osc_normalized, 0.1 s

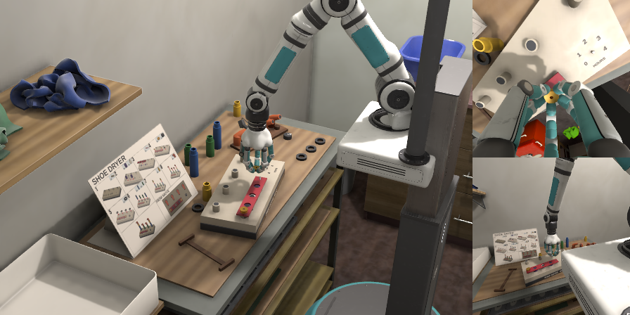R 450 173 139, -1 2 -100, -100 -5 1, 20, tips 0 -17 146, 17 -5 147, 11 15 146, -11 14 146, -17 -5 147. Base. Camera -364 1903 1370, 39 -75 -53, -89 -46 0

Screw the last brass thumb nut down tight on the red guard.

[-0.010, -0.022, -0.043, -0.001, -0.005, 0.010, 0.94, 0.000, 0.000, 0.000, 0.000, 0.000, 0.000, 0.000, 0.000, 0.000, 0.000, 0.000, 0.000, 0.000, 0.000, 0.000, 0.000, 0.000, 0.000]
